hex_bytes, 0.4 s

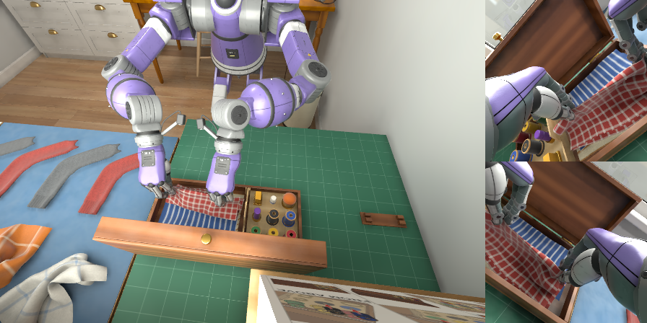R -203 547 299, 10 99 -8, 2 -8 -100, 0, tips 13 40 125, 24 50 126, 5 51 126, -10 43 56. L -53 536 270, 8 99 -9, 25 6 96, 0, tips 16 -40 126, 24 -54 126, 9 -51 127, -10 -43 56. Base. Camera 1379, 0 81 59, 100 0 0

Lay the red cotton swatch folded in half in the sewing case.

7DB88A8B87C57D5826FFF8008008008008008008008008008008008008016F78E484482C847FF7800800800800800800800800800800800800800800800
